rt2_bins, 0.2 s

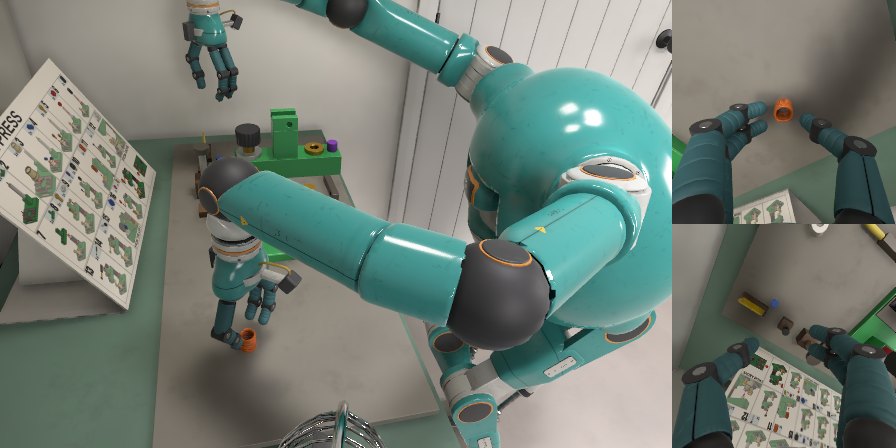R 660 -247 207, 0 0 -100, -70 71 0, 55, tips 0 -37 145, 12 35 147, -12 36 146. L 569 262 59, -1 0 -100, 49 87 -1, 36, tips 0 26 145, 12 -27 146, -12 -26 146. Base. Camera 508 729 599, -10 -79 -61, -100 8 5

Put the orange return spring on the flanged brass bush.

0 128 128 128 128 128 128 143 128 128 128 128 128 128 128 128 128 128 128 119 128 128 128 198 128 128 128 128 128 128 128 128 128 128 128 128
